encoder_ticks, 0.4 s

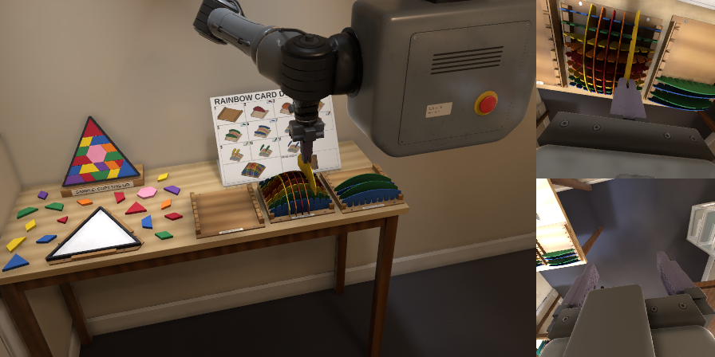R joints -26 135 18 101 -65 36 127, 465 -437 411, 0 0 -100, 0 -100 0, 94. L joints 99 26 -126 112 -57 -4 -8, 399 135 143, 0 0 -100, -1 -100 0, 2. Torso joints 655. Base. Camera -777 505 840, 83 -18 -53, -23 -97 -4
1753,3588,2249,3196,1308,2456,3490,94,3175,2341,617,3327,1395,2007,1960,2,655,0,0,2048

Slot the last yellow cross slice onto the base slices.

1752,3587,2248,3196,1309,2455,3490,94,3096,2339,630,3277,1400,1960,1921,0,656,0,0,2048
